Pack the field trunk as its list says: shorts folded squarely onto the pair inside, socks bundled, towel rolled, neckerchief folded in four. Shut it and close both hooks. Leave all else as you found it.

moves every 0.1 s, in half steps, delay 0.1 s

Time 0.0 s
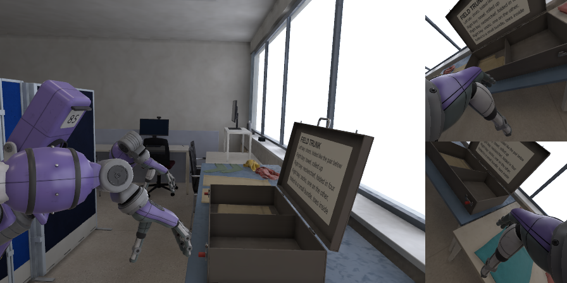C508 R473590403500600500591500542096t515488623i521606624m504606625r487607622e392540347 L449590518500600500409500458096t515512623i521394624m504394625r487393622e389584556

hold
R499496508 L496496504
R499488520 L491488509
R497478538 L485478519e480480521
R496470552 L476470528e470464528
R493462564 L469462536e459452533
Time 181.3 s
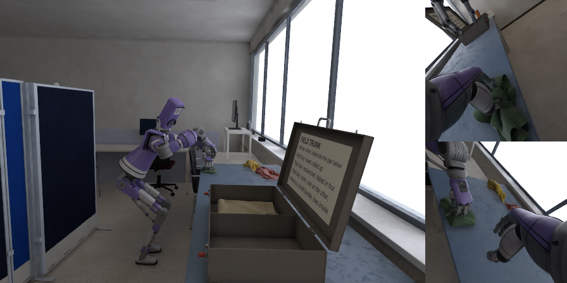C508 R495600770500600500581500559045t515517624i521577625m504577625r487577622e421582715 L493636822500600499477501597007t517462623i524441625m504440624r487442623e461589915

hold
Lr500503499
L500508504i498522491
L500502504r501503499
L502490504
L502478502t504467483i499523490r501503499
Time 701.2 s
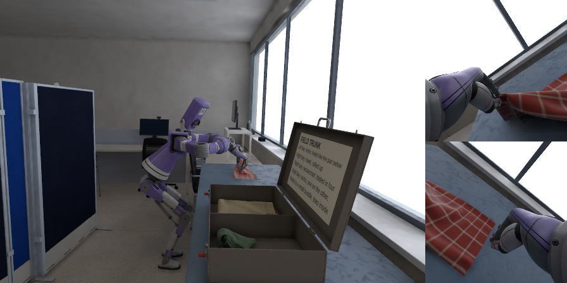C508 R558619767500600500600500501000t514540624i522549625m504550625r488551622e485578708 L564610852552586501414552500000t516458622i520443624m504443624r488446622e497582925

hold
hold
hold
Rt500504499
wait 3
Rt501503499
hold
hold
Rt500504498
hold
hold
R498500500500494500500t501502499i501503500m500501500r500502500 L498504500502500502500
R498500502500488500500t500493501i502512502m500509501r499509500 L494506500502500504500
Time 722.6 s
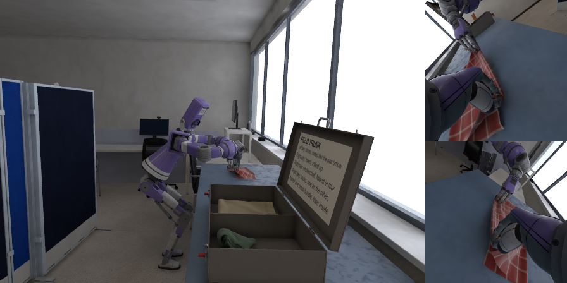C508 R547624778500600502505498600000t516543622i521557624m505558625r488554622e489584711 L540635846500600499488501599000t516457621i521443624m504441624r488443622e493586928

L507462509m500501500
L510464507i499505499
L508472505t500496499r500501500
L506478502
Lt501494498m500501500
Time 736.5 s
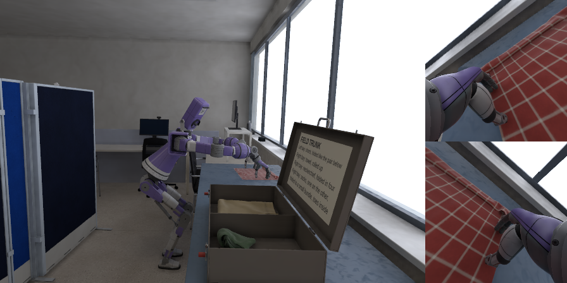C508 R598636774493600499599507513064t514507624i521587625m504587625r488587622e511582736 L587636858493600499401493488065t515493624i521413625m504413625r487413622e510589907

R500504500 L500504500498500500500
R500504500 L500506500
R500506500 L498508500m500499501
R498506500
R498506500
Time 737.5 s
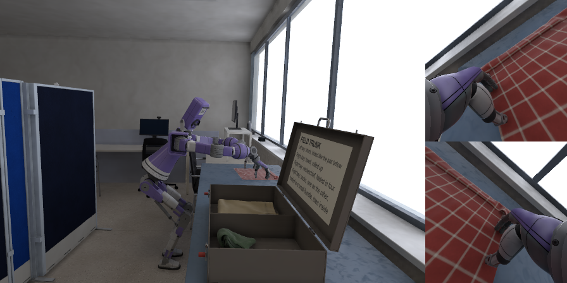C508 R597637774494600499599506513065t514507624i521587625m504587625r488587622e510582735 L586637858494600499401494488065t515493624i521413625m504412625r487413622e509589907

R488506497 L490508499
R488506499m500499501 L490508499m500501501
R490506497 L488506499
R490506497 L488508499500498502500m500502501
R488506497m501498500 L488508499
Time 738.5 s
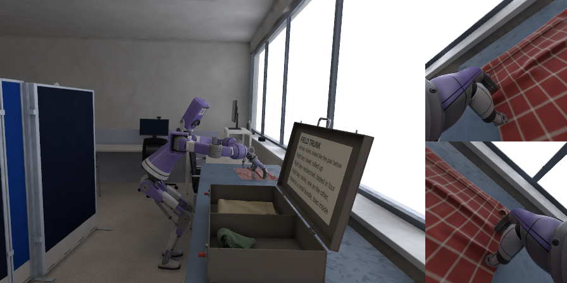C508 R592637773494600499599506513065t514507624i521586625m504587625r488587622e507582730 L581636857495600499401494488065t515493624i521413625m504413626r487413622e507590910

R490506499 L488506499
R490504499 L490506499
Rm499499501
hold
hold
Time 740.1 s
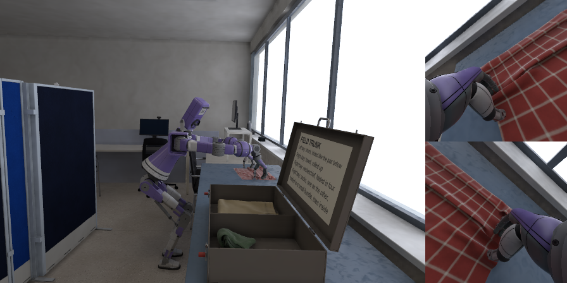C508 R591636773473596497595527512044t515517624i521576625m504577625r488579622e513580741 L581636857487599499402487488046t515483624i521423625m504422625r488423622e509589908

Ri500503500m501503500 Lt500499500i500501500r500503500
Lt500493499i500504500m500502500r500503500
R500500500i500503501 L500500500500500500500t501487498i500507499m500503499
Lt501486497i500508499m500504499r500503500
Lt501489498i500507499m500505499r500503500
Rm499500500 Lt500493499i500505500m500505500r500504500
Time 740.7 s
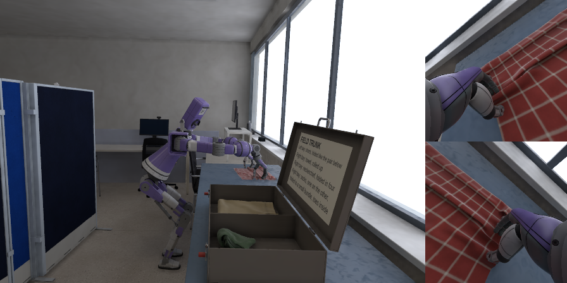C508 R591635773473596497595527512049t515515624i521578626m505580625r488579622e513580741 L582636857487599499402487488030t516473623i521429624m504425624r488427622e509589908

Rm499499500 Lt500495500i500504500m500504500r500504500
Ri501502500 Lt499515502i500491501m500495501r500494500
Lt499517503i500490501m500494501r500492500
Lt499515502
hold
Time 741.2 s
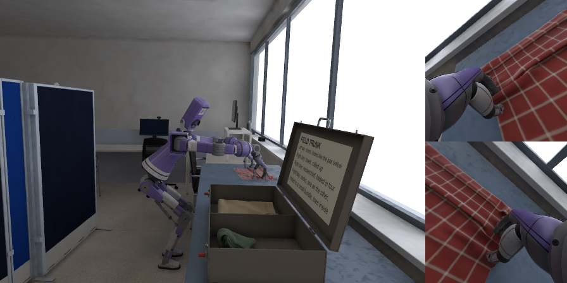C508 R591635773473596497595527512049t515515624i521579626m504579625r488579622e513580741 L581636857487599499402487488036t515477624i521427625m504425625r488426622e509589908

hold
R504504500500500502500t500502500i500499500m500498500r500498500 L506500500500500504500t500496500i500501500m500501500r500502500
R506504502500500504500t500504500i500498500m500499500r500494500 L512500501498500506500t500494500i500504500m500505500r500505500
R506504502t501509499i499495499m500498499 L510500501498500502500i500504500r500505500
R504502500500500504500t500504500i500496500m500496500 L504500500500500494500t500496500i500504500m500505500r500505500
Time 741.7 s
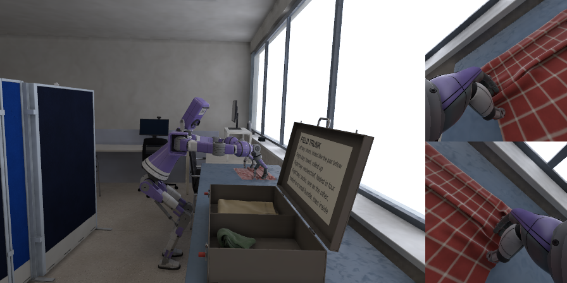C508 R592635773472596497595528512046t515516624i521576625m504578625r488577622e514580742 L583636857485599498402485488039t515480624i521426625m504425625r488425622e510589906

R504502500i500499500m500499500r500496500 L500502500503500490500t500499500i500501500m500499500r500505500
R504500500500500500500t500504499i500497500m500498500r500496500 L500502500501500490500t500494499i500503500m500501500r500505500
R502502500501500492500t500502500i500498500m500497500r500499500 L502502500501500492500t500501500i500500501m500499500r500502500
R500504500501500486500i500499500m500499500r500498500 L502502500500500494500t500497500i500502500m500502500
R496504498501500484500t500505500i500497500m500498500r500498500 L500502500500500494500t500500501
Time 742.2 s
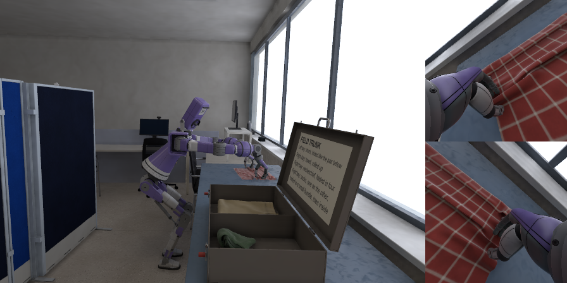C508 R593636773473596497595528512035t515523624i521571625m504574625r488571622e514580743 L583636857492600499401492488030t515474624i521430625m504429625r488432622e509590908

R496504498501500482500t500502500m500497500r500499500 L500502500500500494500t500499500i500502499m500501500r500501500
R496504500503500480500i500499500m500499500r500498500 L502502500501500492500t500495499i500505500m500502500
R496504500503500480500t500505499i500497500m500498500r500497500 L502502500501500492500t500498500i500503500m500504500
R496504500503500480500t500500501i500499500m500497500r500499500 L500502500503500492500t500497499i500499500m500501500r500501500
R496504500503500480500t500501500m500499500r500498500 L500502500502500494500t500501500i500501500m500501500r500502500
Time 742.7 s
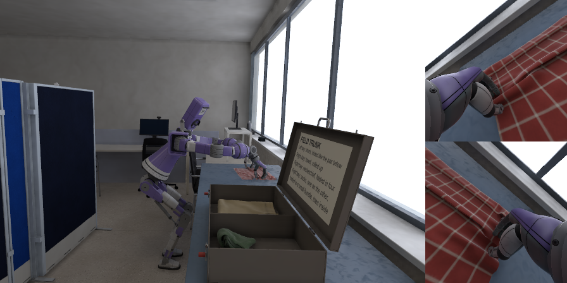C508 R593637773489599498599511512029t515526624i521569625m504571625r488568622e509582733 L584637857498600499401498488023t515471624i521434625m504431625r488433622e508591910

R496504500503500486500i500499501m500499501 L500502500500500496500t500501500i500501500
R498502500503500492500t500503500i500496500m500496500r500497500 L502502500t500496500i500504500m500502500r500504500
R498502500500500496500i500496500m500496500 L502502502500500498500t500499500i500502500m500504500r500501500
R498502500500500496500t500500501i500499500m500498500 L502500500t500497500i500502500m500501500r500503500
Rt500504499i500496499m500499500r500495500 Lt501492498i500505499m500503499r500503500
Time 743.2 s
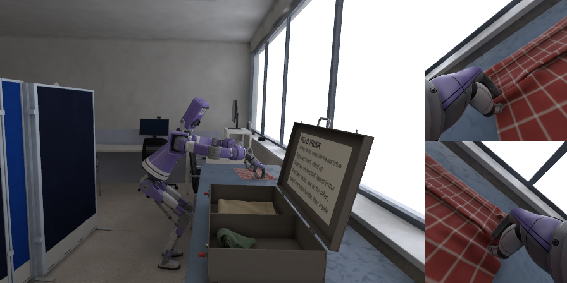C508 R593637773501600500599499512022t515529624i521565625m504566625r488565622e506584728 L584637858502600500401502488019t515469624i521436625m504434625r488436622e507591910

Rt501510497i500493498m500497499 Lt501487497i500507498m500503499
Rt501514496i500491498m500496499 Lt501489497i500506498m500504499r500503500
Lt500495498
Rr500498500 Lt500501500i500501500m500501500r500503500
Rt500500501m500499500r500498500 Lt499505502i500499501
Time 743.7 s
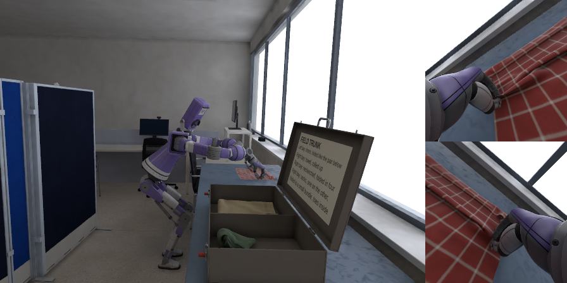C508 R592638773502600501599498512004t516541621i521556623m504563624r488560622e505584728 L585637858502600500401502488002t516458621i521442623m504438624r488440622e507591910

Rt499497501i500500501r500497500 Lt499506502i500498501m500499501
Rt499495502i500501501 Lt499505502i500498501
Rm500500501r500498500 Lt499508502i500495501m500498501r500493500
Rt500496502i500501501
Rt500497501r500499500 Lt500505501
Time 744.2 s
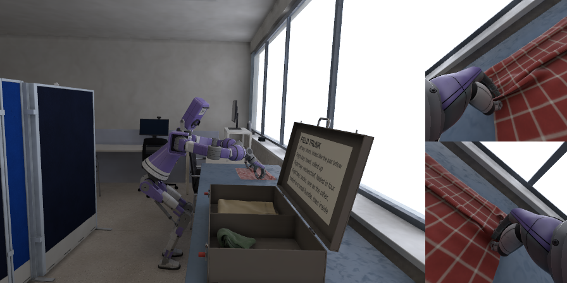C508 R592638773502600501599498512007t515538623i521556624m504562624r488557622e505584728 L585637858502600500401502488011t515465623i521440625m504437625r488441622e507591910

Rm500499500r500499500
Rr500498500
Lt500502500
hold
Lt500501500r500501500
Rt500499501i500501500r500501500 L500502500t500499500r500506500
R500502500500498502500t500498501i500500501 Lt501493498i500503499m500502499
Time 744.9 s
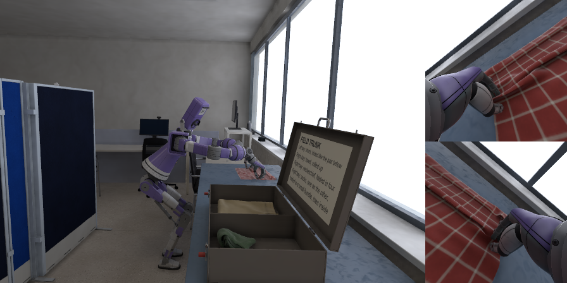C508 R593637773502600501599498512009t515535623i521557625m504561625r488554622e505584728 L585637858502600500401502488019t515470624i521437625m504436625r488436622e507591910

Rt500502501i500495500m500496500r500494500 L500502500500498502500t501488497i500506499m500503499
R500502500498500502500t500503501r500494500 L502502500t501487496i500507498m500504499
Rt500504500i500493499m500496500r500494499
Rt500505500i500494499m500496500r500496499 Lt501495499i500503499m500502500r500501500
Rt500505500m500496500 Lm500502500
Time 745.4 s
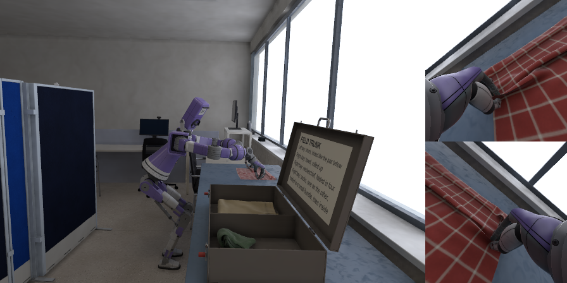C508 R592637773501600500599499513002t515538625i521552626m504557625r488549622e505584728 L585637858501600500401501487001t516458621i521443623m504440624r488441622e507591910

Rt500506500i500495499m500496500 Lt500497500r500502500
Rm500495500 Lt500496499i499504499m500502499r500502500
Rt500502499m500495500 Lr500502500
Ri499497499m500494500 Lm500502500r500502500
Rt500505498i499496499m500498499 Lm500502500
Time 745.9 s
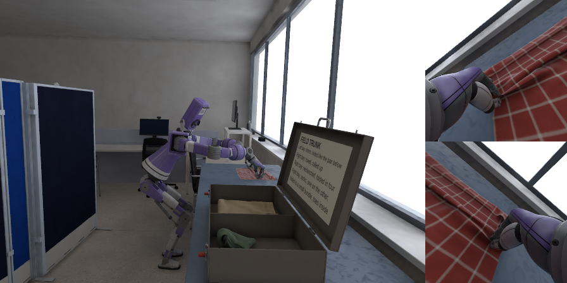C508 R592637773501600500599499513000t515538626i522551626m504552626r488547621e506584728 L585637858501600500401501487000t516457621i520443624m504442624r488444622e507591910

Rt501512497i499494498m500498498 Lt501496499i500505499
Rt502518495i499491497m501498498 Lt501495499
Rt502520493i499489496m501496497 Lm500502499r500501500
Lt501494498i500506498m500503499
Lr500502500
hold
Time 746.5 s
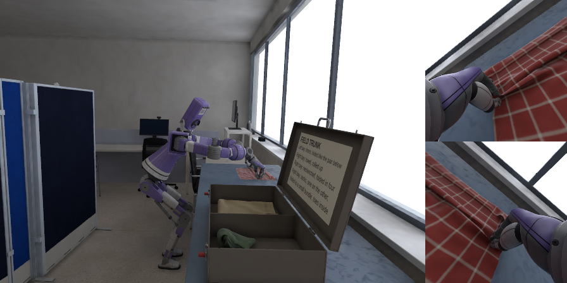C508 R592637773501600500599499513000t515541625i522550626m504551625r488547621e506584728 L585637858501600500401501487000t516457622i521443625m504443624r488446622e507591910

hold
R500502500 L500500500
R500498500 L500494500t500494498
R500490500 L500486500
R500480500e500484498 L500478500
R500470500 L500470500
R500464500 L500466500
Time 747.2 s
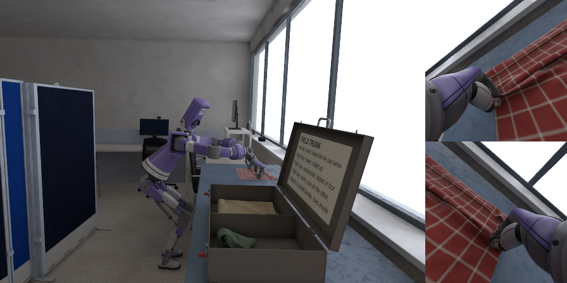C508 R592635773501600500599499513000t515541625i522550626m504551625r488547621e506582728 L585635858501600500401501487000t516457622i521443625m504444624r488447622e507590910

R500464500 L500464500e502478502
R502466498 L500468500e500478504
R500472500 L500472500
R500482500 L500484500
L500492500
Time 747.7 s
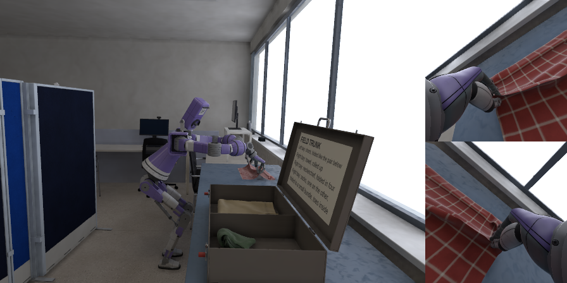C508 R592627773501600500599499513000t514541625i522550626m504551625r488547621e506578728 L585626858501600500401501487000t516457622i521443625m504444624r488447622e508586910

L500498500
hold
hold
hold
hold
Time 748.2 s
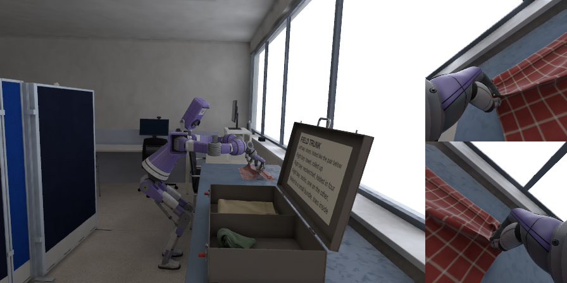C508 R592626773501600500599499513000t515541625i522550626m504551625r488547621e506578728 L585625858501600500401501487000t516457622i521443625m504444624r488447622e508585910

R498504500 L498504500
R494508500 L496508500500502498500
R492512499502500498500 L492512499
R490514499502500496500 L488514499500500496500
R486516497500500496500 L486518497500500496500
R484518497500500496500 L486520497500500496500
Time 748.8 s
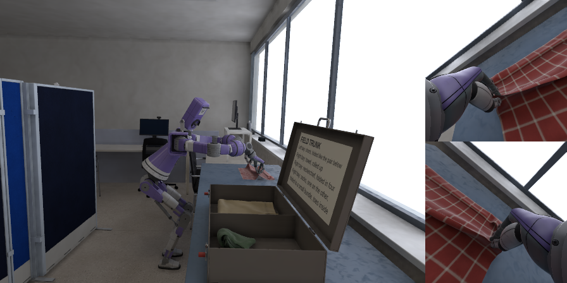C508 R591628773502600500599498513000t514541625i522550626m504551625r488547621e504579726 L583627858503600500401503488000t516457622i521443625m504444624r488447622e507587911

R484520497500500496500 L484520499500500496500
R482518499502500496500 L482518497500502496500
R480516499502500496500 L480516497500502496500
R480514497500500496500 L480514499500500496500
R478514496500500496500 L478514498500500496500
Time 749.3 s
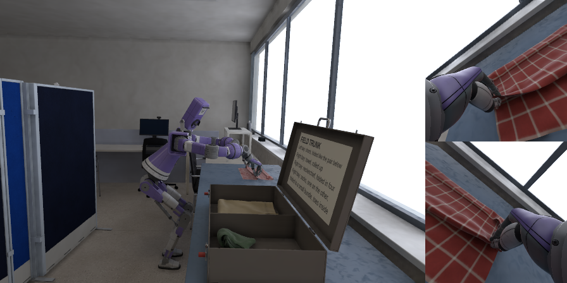C508 R587632773506600501599494513000t514541625i522550626m504551625r488547621e501582722 L579632857507600500401507488000t516457622i521443625m504444624r488447622e505590914

R478512496500500496500 L478514496500500496500
R476510498500500496500 L476512496
R476508498 L476508498500500498500
R476506496500500498500e485496485 L476506498500500498500
R476506496 L476506496e496498506
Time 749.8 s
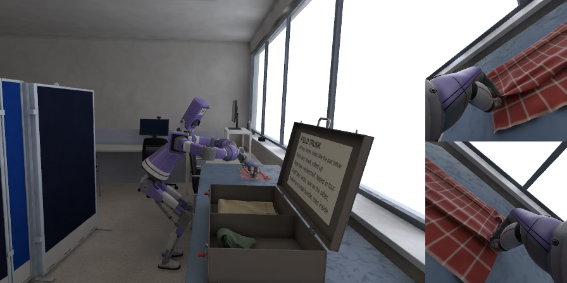C508 R581635772510600501599490513000t514541625i522550626m504551625r488547621e496584717 L573635856510600501401510488000t516457622i521443625m504444624r488447622e502592917

R476504496 L476504496
R476504496 L476502496
R480502499 L478504498
R482500499 L482502497
R486500499 L488500497
